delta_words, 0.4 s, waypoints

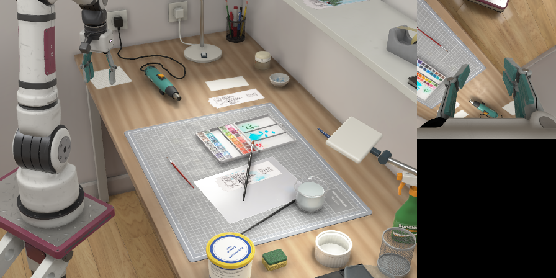R -318 904 1707, 0 100 0, -95 0 32, 64. Camera 1174, 0 55 84, 100 0 0

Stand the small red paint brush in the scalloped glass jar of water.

R right 106 down 56 near 45 ccw 16 close 33
